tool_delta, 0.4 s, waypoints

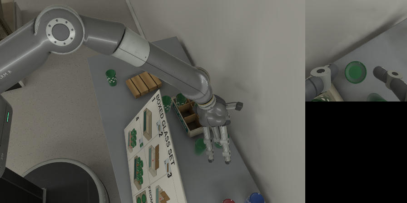R 254 837 407, 50 86 -15, -29 0 -96, 57, tips 0 -41 176, 30 125 157, 0 39 178, -30 123 159. Camera 964, -1 84 54, 100 2 0

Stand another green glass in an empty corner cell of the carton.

R476500538500500500501t500499500i500500500m500500500r500503497
